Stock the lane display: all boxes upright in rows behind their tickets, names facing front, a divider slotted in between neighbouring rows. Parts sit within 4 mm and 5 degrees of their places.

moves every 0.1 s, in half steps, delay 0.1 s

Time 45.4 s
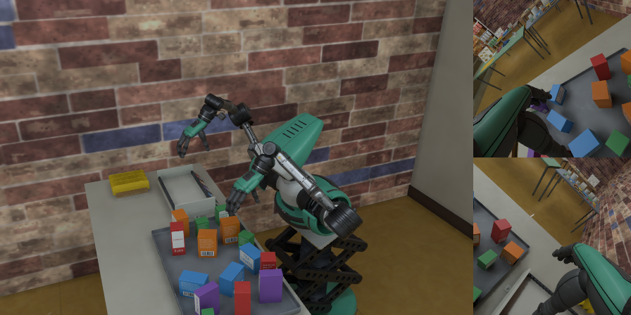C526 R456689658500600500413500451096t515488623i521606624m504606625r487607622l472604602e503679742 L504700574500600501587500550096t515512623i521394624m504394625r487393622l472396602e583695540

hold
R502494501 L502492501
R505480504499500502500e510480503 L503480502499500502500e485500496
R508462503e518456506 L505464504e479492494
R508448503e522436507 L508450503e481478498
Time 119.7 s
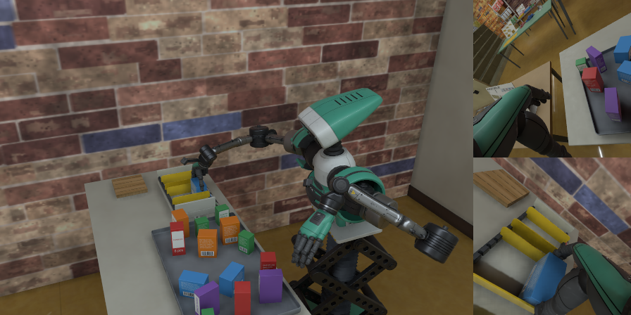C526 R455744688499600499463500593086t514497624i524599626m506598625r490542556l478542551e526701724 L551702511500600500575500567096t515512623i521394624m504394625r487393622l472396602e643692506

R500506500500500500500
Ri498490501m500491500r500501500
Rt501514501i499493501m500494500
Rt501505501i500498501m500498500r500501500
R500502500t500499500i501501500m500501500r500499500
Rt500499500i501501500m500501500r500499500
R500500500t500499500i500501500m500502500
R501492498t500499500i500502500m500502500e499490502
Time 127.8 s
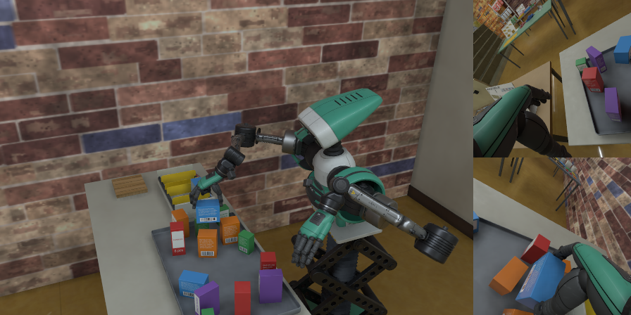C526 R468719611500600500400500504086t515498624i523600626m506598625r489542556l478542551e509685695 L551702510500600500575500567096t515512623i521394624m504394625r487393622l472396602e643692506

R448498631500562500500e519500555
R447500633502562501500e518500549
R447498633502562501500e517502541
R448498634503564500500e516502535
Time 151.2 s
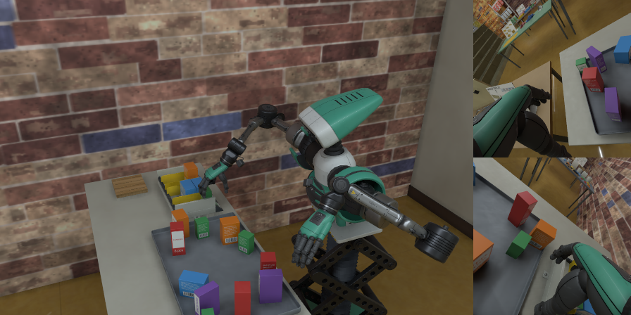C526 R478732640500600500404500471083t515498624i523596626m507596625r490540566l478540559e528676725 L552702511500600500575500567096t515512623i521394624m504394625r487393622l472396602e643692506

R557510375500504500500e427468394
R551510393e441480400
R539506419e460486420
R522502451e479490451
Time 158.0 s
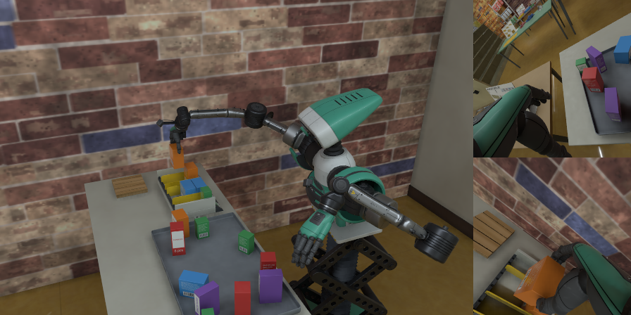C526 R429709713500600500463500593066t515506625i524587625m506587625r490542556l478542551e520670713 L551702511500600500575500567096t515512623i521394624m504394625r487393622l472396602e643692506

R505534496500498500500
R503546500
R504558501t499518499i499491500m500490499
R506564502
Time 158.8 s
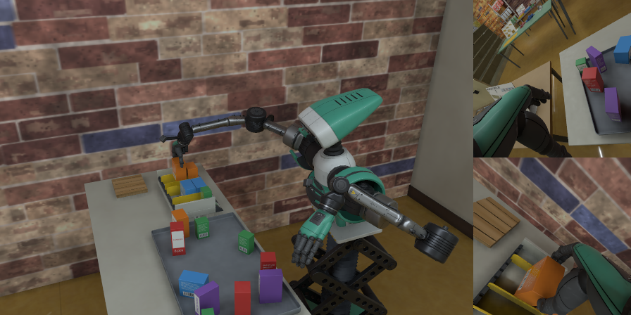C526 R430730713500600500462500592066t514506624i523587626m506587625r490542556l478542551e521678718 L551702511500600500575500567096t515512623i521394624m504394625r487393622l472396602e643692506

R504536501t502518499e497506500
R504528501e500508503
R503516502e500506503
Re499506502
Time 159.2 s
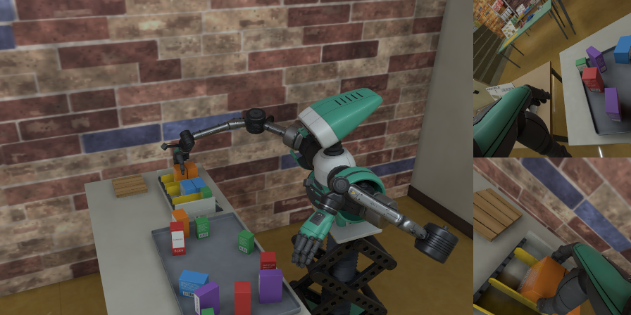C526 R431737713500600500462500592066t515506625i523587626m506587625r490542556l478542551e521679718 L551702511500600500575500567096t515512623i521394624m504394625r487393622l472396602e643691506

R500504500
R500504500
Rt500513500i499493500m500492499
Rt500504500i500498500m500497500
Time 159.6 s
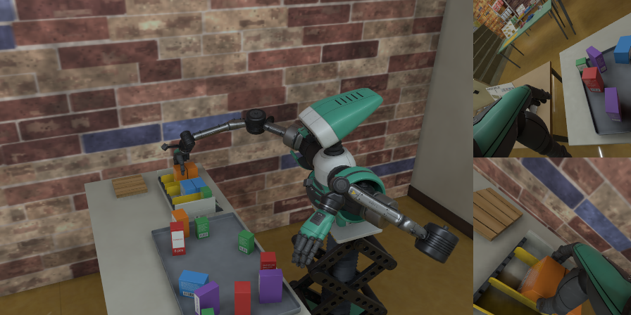C526 R431737713500600500462500592067t515505624i523588625m506587625r490542556l478542551e521680718 L552702511500600500575500567096t515512623i521394624m504394625r487393622l472396602e643691506

R500502500t500499500i500501500m500501500
Rt500499500i500501500m500501500
R500500500t500498500i500502500m500502500
R500490500t500498500i500502500m500502500
R501478498t500495500i500505500m500506500r500499501l500499501
R501462498t500490500i500510500m500511500r500497503l501498503
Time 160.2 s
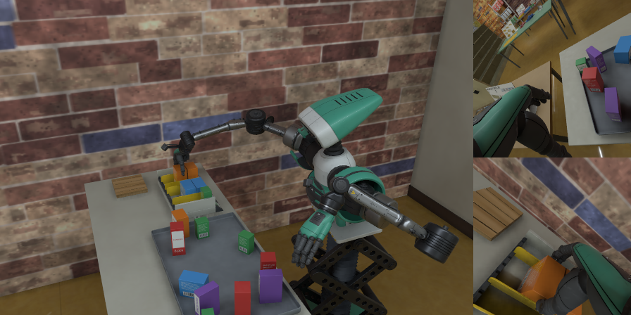C526 R431736713500600500462500592072t515503624i523590625m507590625r490542556l478541551e521679718 L551702511500600500575500567096t515512623i521394624m504394625r487393622l472396602e643691506

R503454492t500486499i500511500m500515500r500498506l501498505
R509460472500496500500l500499503
R519474442500492500500i500505499r500500503l500500502e503482500
R528484411500486500500r500500502l500500502e498484496
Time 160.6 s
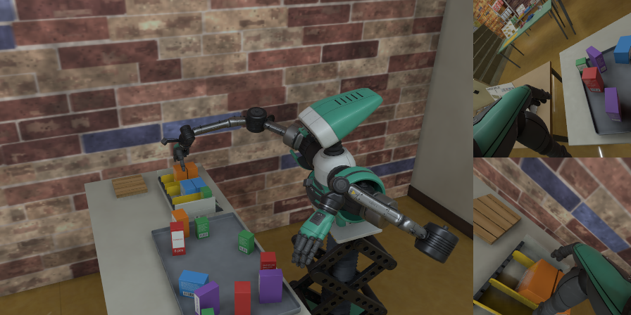C526 R432729709500600500460500592096t515489623i524603625m507605626r490540562l478539555e522676718 L551702511500600500575500567096t515512623i521394624m504394625r487393622l472396602e643691506

R535486388500484500500r500500502e495484486
R539490376498482499500r500500502e490484480
R541496373500482497500r500500502l501500502
R541502373500482497500r500500502
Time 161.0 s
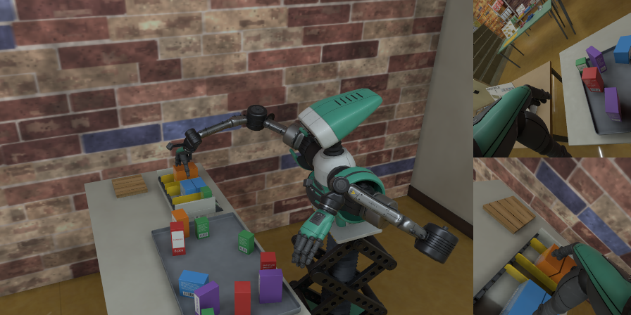C526 R438727690499600500452499587096t515488623i524605625m507606625r490540564l478539557e521674716 L551702511500600500575500567096t515512623i521394624m504394625r487393622l472396602e643692506

R541506373498482499500
R540506372498480499500l500500501e476492452
R538504373498480499500e475486443
R539504379500482500500e476488439
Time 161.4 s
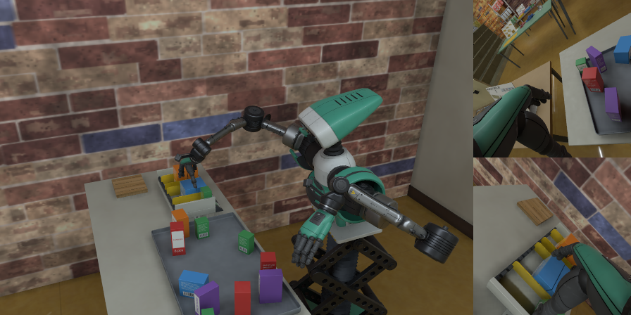C526 R447728661500600500439500579096t515488623i524605625m507606625r490540566l479539559e516672705 L551702511500600500575500567096t515512623i521394624m504394625r487393622l472396602e643691506

R537504388500484500500e479492441
R529504412498488499500
R519500439498492499500
R510500470
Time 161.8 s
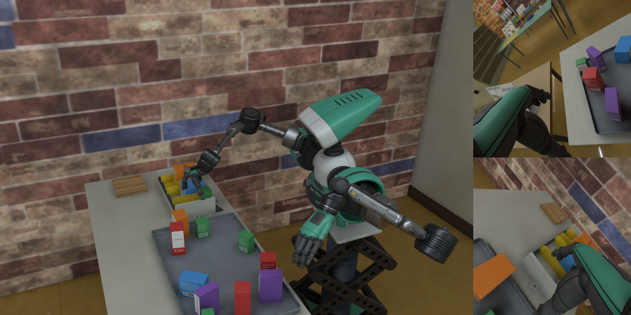C526 R454728640500600500432500573096t515488623i524605625m507606625r490540566l479539559e512671695 L551702510500600500575500567096t515512623i521394624m504394625r487393622l472396602e643692506

hold
hold
R499500502
B500501501
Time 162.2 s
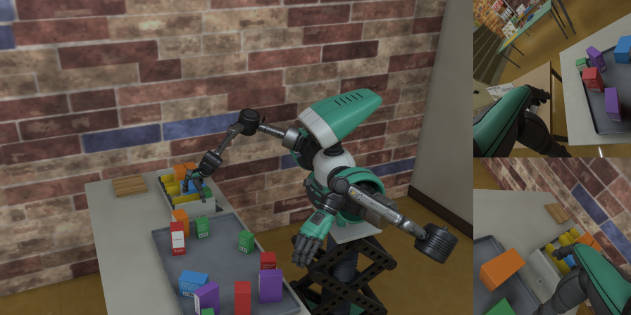C526 R454728637500600500431500572096t515488623i524605625m507606625r490540566l479539559e512671694 L551702511500600500575500567096t515512623i521394624m504394625r487393622l472396602e643692506

B502503510
R500500500500498500500 B505507527
B508512545
R499500494 B510516557
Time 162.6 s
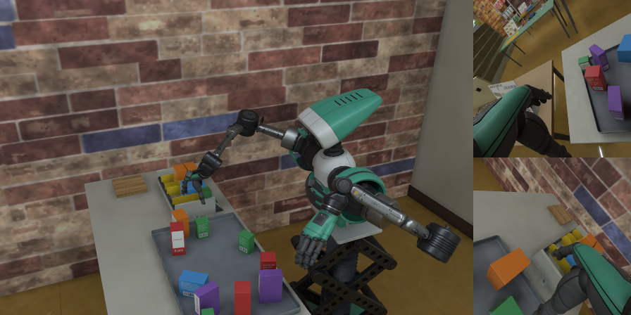C526 R453728629500600499427500568096t515488623i524605625m507606625r490540566l479539559e506671685 L556701507500600500571500570096t515512623i521394624m504394625r487393622l472396602e650692506

B511518563
B511517561
B509514551
B506509535
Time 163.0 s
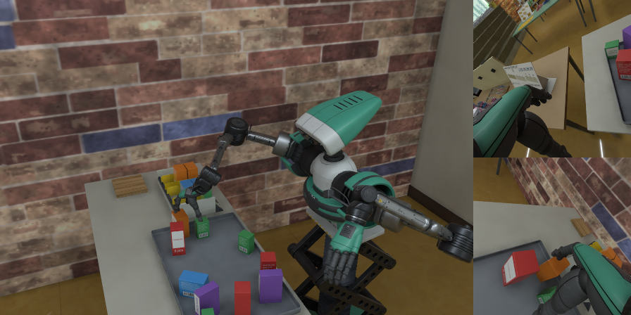C526 R452728594500600500416500555096t515488623i524605625m507606625r490540566l479539559e495671660 L574702491500600501558499581096t515512623i521394624m504394625r487393622l472396602e666692507

B503504518
B504503516
B507506528
B512511546
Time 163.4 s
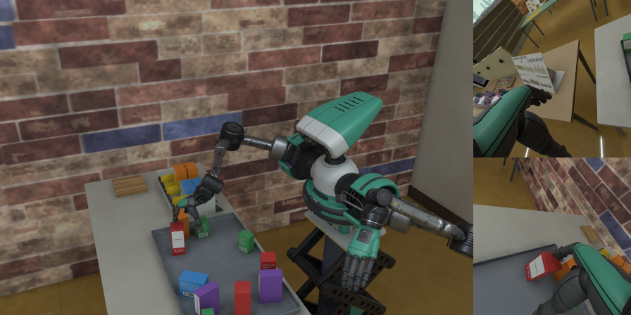C526 R453728583500600500413500549096t515488623i524605625m507606625r490540566l479539559e491671651 L582701488500600500553500585096t515512623i521394624m504394625r487393622l472396602e672692509

B514514558
B515515563
B514513559
B512510548
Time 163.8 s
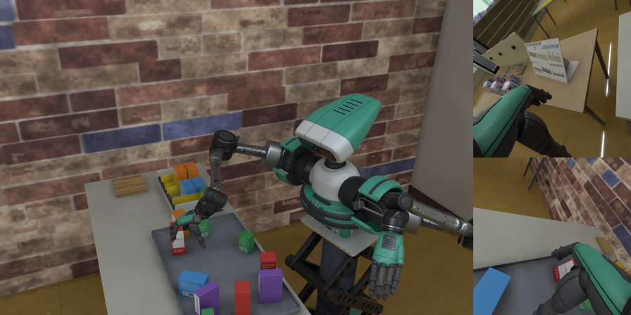C526 R457729550500600500406500535096t515488623i524605625m507606625r490540566l479539559e484671624 L599702478500600501539499592096t515512623i521394624m504394625r487393622l472396602e685692515

B507507531
hold
hold
hold
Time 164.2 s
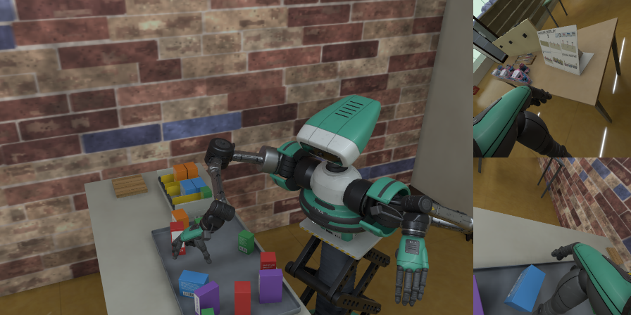C526 R461728537500600500404500528096t515488623i524605625m507606625r490540566l479539559e482671615 L608702475500600501532500595096t515512623i521394624m504394625r487393622l472396602e690692517

hold
hold
hold
hold
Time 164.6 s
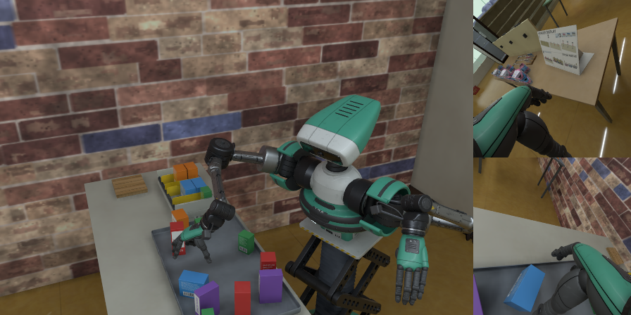C526 R461728537500600500404500528096t515488623i524605625m507606625r490540566l479539559e482671615 L608702476500600500532500595096t515512623i521394624m504394625r487393622l472396602e690692517

hold
R500524500
R500550500
R502564501
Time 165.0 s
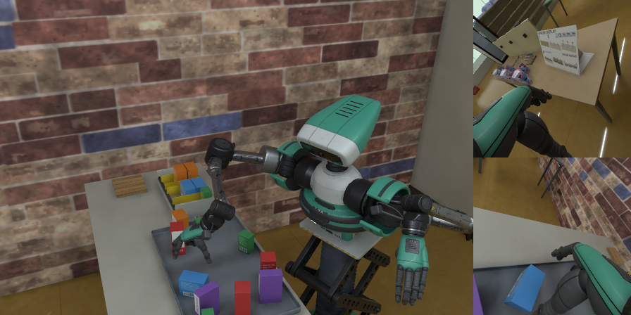C526 R461731538500600500404500528096t515488623i524605625m507606625r490540566l479539559e482673615 L608702476500600500532500595096t515512623i521394624m504394625r487393622l472396602e690692517

R500554500
R500532500
hold
hold
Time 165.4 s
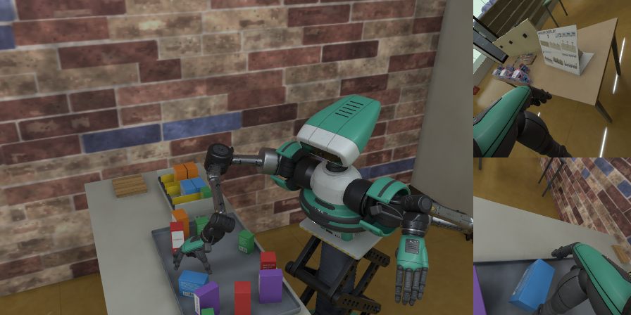C526 R460741537500600500404500528096t515488623i524605625m507606625r490540566l479539559e481676614 L608702476500600500532500595096t515512623i521394624m504394625r487393622l472396602e690692517

hold
hold
R502520497
R505540496503500500500e502508487
R505550496
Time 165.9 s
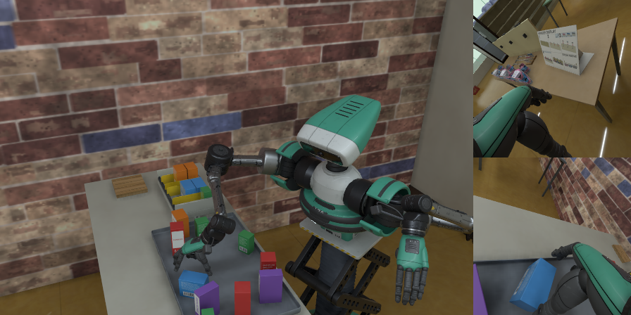C526 R461743537500600500404500528096t515488623i524605625m507606625r490540566l479539559e481677614 L608702476500600500532500595096t515512623i521394624m504394625r487393622l472396602e690692517

R501540498500500500500
R502526501
hold
hold
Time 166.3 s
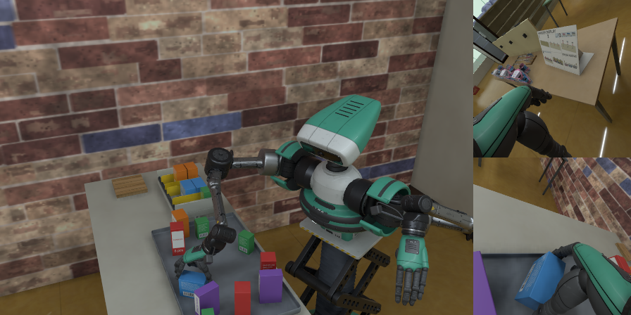C526 R461750537500600501404500528096t515488623i524606624m507606625r490540566l479539559e481680612 L608702476500600500532500595096t515512623i521394624m504394625r487393622l472396602e690692517

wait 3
Rt500509501m500495500
hold
Rt500508501m500495500
Rt500501500m500495500
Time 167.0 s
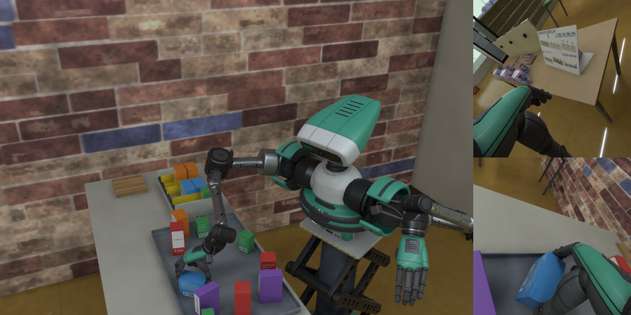C526 R461750537500600501404500528093t515496624i524606624m507601625r490540566l479539559e481680612 L608702476500600500532500595096t515512623i521394624m504394625r487393622l472396602e690692517

Rm500495500
Rt500503500m499500500
Rt500510501i500496501m500498500r500500499l500500499
Rt500517502i500493502m500495500r500500497l501500497
Rt500520502i500491503m500491501
Ri500493502m500490500r500500497l501501497
R498486503t501519501i499491503m500488500r500500497l501500498
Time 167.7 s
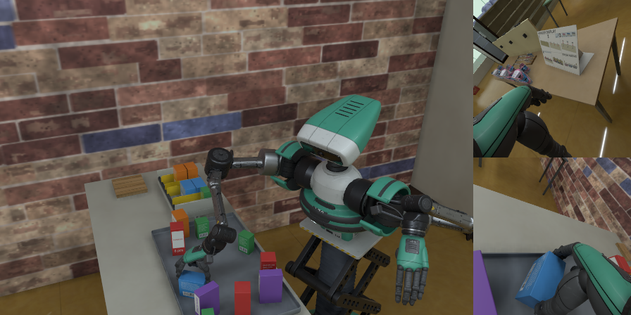C526 R461750537500600501404500528088t515499625i524604625m506600625r490540564l479539557e481680612 L608702476500600500532500595096t515512623i521394624m504394625r487393622l472396602e690692517

R495462506l500500498
R483440519500502500500r500500497l500500498
R465432543500506500500
R446428567500508500500t500519500r500501497l500501498e492470570
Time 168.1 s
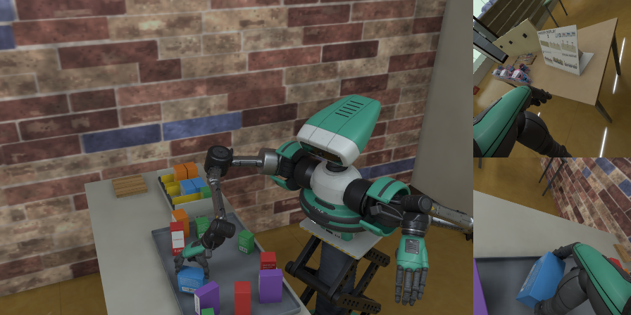C526 R459742540500600501404500529088t515499625i524603625m506599625r490540560l479540554e480676617 L608702475500600500532500595096t515512623i521394624m504394625r487393622l472396602e690692517

R433424585500508500500e494472584
R430422595500510500500e499476587
R433418598500512500500r500501499l500501499
R438424601500512500500
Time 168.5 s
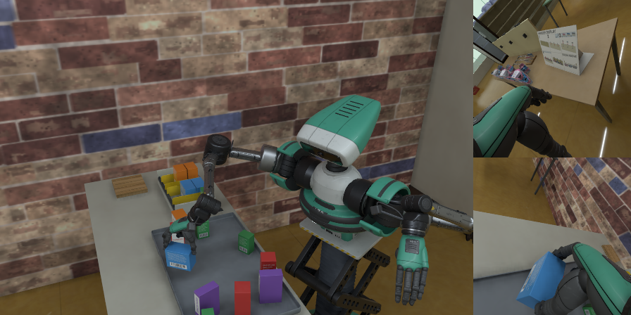C526 R448729554500600500406500534087t515499624i524603625m506599625r490541558l479540552e480672631 L608702476500600500532500595096t515512623i521394624m504394625r487393622l472396602e690692517

R439426604502514501500
R443442612502516501500r499501499l500501499e513498575
R444464620500520500500e516504578
R449484630500522500500
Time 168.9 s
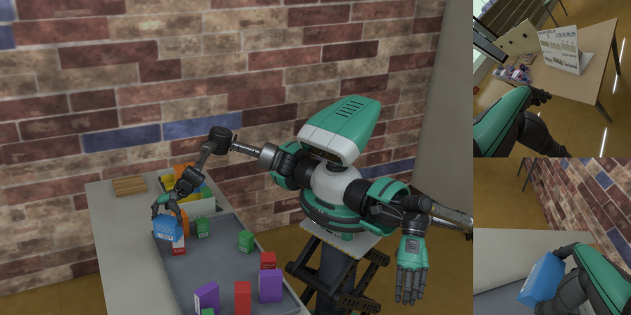C526 R435715576500600500410500543087t515499624i524603625m506599625r490541557l478542551e482671647 L608702476500600500532500595096t515512623i521394624m504394625r487393622l472396602e690692517

R454492633502522501500
R462500637502524501500
R469502637502526501500
R478506639500528500500
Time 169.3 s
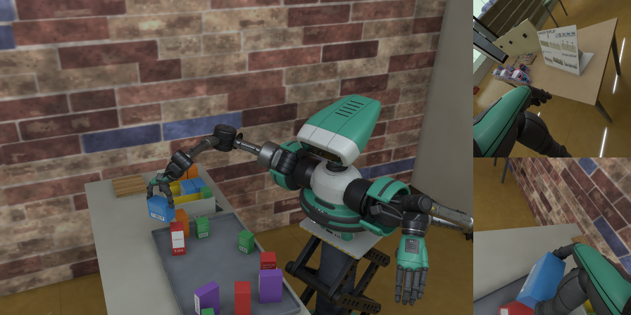C526 R426713603500600500417500556087t515499624i524603625m506599625r490542556l478542551e486676664 L608702476500600500532500595096t515512623i521394624m504394625r487393622l472396602e690692517

R485510639500530500500
R492516640502530501500
R498518639502530501500
R506518638503532500500
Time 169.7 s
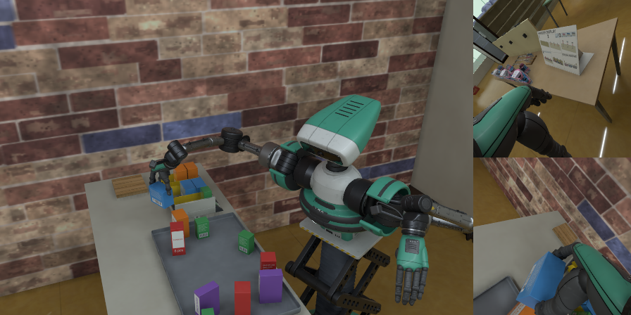C526 R423716635500600500432500573087t515499624i524603625m506599625r490542556l478542551e496688681 L608702476500600500532500595096t515512623i521394624m504394625r487393622l472396602e690692517

R513516638500534500500e546548545
R520516636500534500500e547552541
R524516631500532500500e546550535
R523512613503528500500
